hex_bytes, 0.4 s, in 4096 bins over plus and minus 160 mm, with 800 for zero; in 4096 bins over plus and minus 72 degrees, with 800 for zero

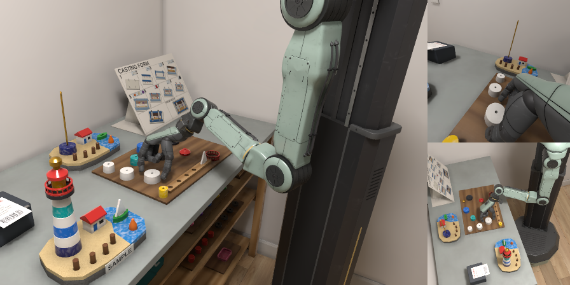R -166 591 1003, -18 92 -36, -89 0 46, 45, tips 19 11 149, 19 98 150, 8 52 90, -14 48 80. Base. Camera 634, 3 43 90, 100 -6 0

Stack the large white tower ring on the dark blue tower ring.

7DB7F985C800800800B2080083C8008007B2800800800800800800800800800800
